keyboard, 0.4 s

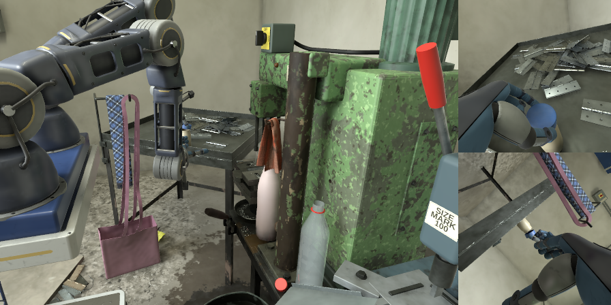R -112 355 983, 68 3 73, -73 0 68, 81, tips 13 -11 103, 18 89 104, 4 90 105, -10 90 102. L -179 345 1237, 44 88 18, 37 1 -93, 25, tips 13 -14 104, 13 -64 105, 5 -38 53, -9 -35 47. Camera 1066, 0 35 94, 100 -1 0

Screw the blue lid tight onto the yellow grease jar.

L> a2 f7 s1 x15
